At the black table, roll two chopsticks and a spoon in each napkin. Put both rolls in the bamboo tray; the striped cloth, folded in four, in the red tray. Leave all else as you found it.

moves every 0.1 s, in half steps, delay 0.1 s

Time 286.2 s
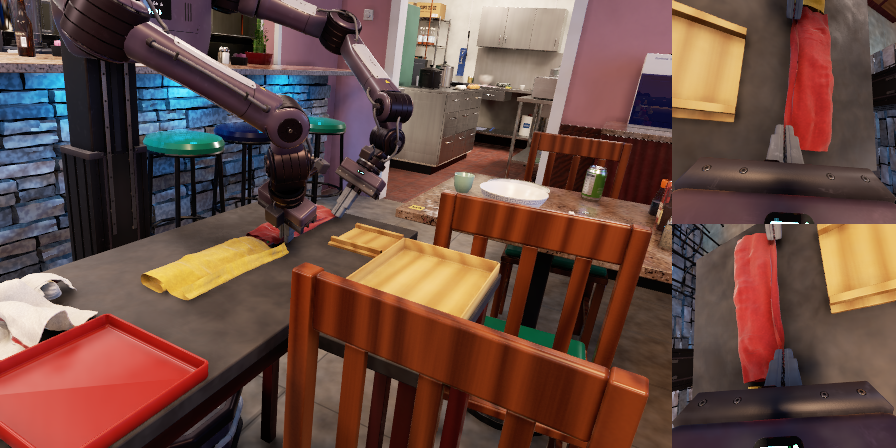C519 R483589485497584554581534452002e422492429 L508589527450583475419466547002e501483589

hold
R497498501
hold
hold
hold
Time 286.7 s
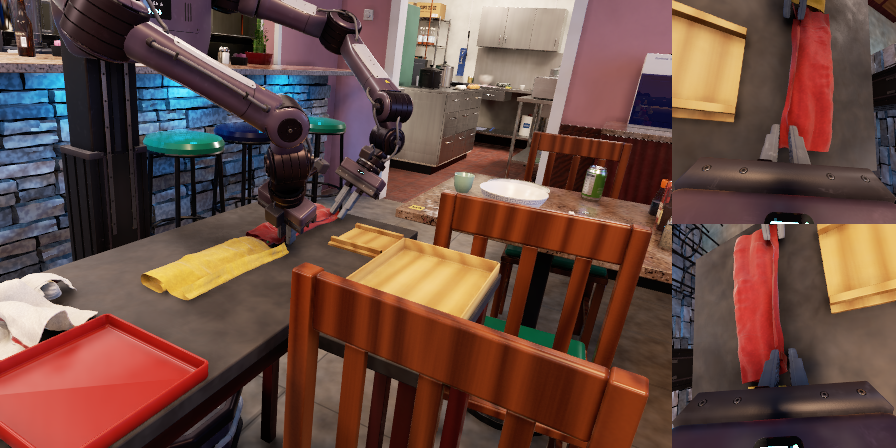C519 R483589486497584554581534452013e422492429 L508589528451583475419466547013e501483589

R498498499501498498500 L498498499498500499500
R502498496498498495500 L501498498497500496500
R505498494494500490500 L507498495495500488500
R509498491489500486500 L511498492493502483500
R512494490488498483500 L512494490492502480500
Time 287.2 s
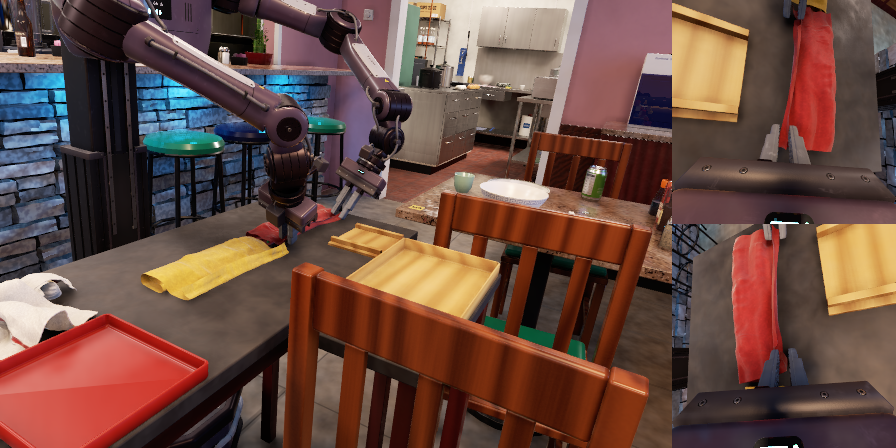C519 R484589485500585553582530452013e422491428 L510589527454585473418470548013e501483591

R511490492488498483500 L513490491492500480500
R510486494489500486500 L511484492495500482500
R507480495489500490500 L505480494498502486500
R505480494490500493500 L503480495499502488500
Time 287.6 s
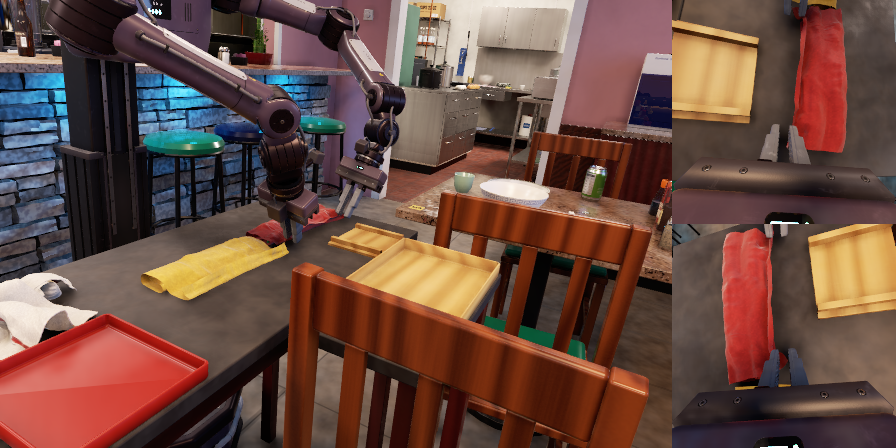C519 R487587483510589545586516451013e419490425 L513587525466589469415485550013e500481597

R502484496494500495500 L500484496500500491500
R501488498497500496500 L500488496
L499494497499500497500
hold
